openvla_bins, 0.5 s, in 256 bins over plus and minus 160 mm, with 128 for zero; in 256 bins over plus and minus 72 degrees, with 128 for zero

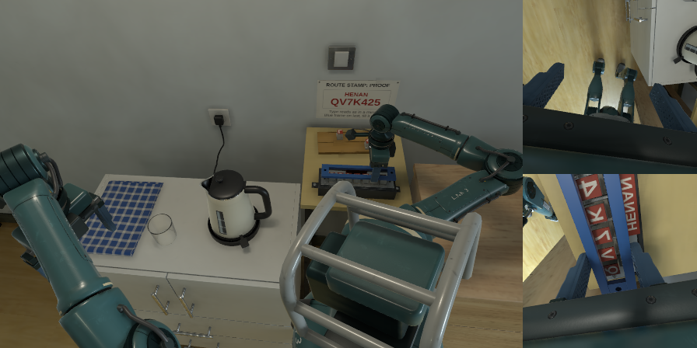R 349 -9 1114, 9 67 74, 13 -74 65, 51. L -313 136 635, 8 67 74, 47 -68 56, 110. Base. Camera 934, -8 -67 -74

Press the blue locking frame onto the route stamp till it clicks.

128 132 128 128 128 128 95 128 128 128 128 128 128 255 128 128 128
